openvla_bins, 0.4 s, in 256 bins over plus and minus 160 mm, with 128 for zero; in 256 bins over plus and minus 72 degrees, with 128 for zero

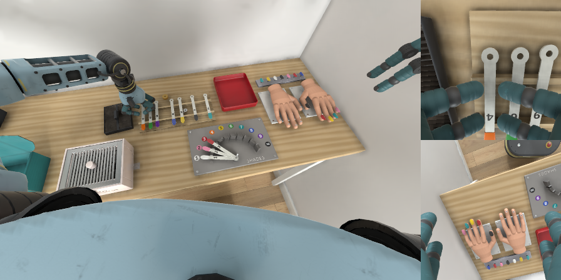R 384 -110 290, 0 46 89, -99 -10 5, 112, tips 19 -66 131, 19 66 131, -19 66 131, -19 -66 131. L -282 -117 651, 0 46 89, 98 -18 9, 12, tips 19 14 109, 19 -14 109, -19 -14 109, -19 14 109. Base. Head 6 63. Camera 1372, 0 -45 -89

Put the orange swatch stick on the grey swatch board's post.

128 128 128 128 128 128 255 128 128 128 128 128 128 128 128 128 128 128 128 128 133 135 128 128 128 27 128 128 128 128 128 128 128 128 128 128 128 128 128 128 128 128 128
